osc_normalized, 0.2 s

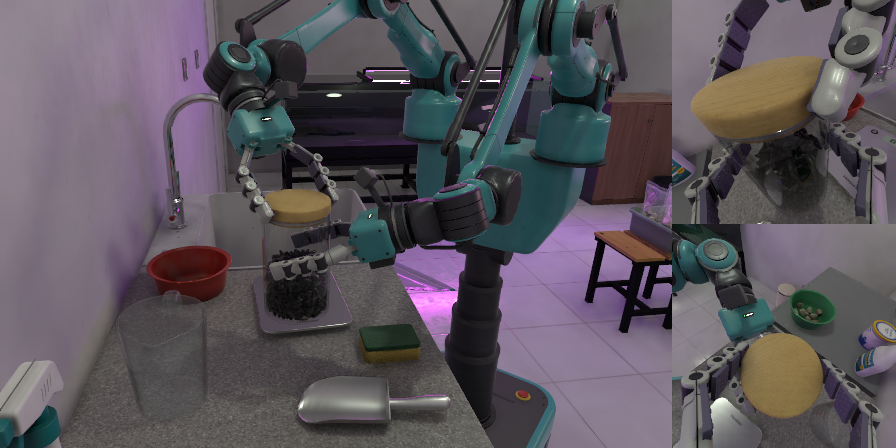R 793 -3 286, 20 72 -67, 96 -27 1, 97. L 795 -24 206, 40 -85 -34, -91 -42 0, 97. Camera 1319 446 540, -75 -55 -38, -59 80 1

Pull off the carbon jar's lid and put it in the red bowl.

[0.000, -0.001, 0.029, 0.000, 0.000, 0.000, -0.51, 0.000, 0.000, 0.000, 0.000, 0.000, 0.000, -0.51]
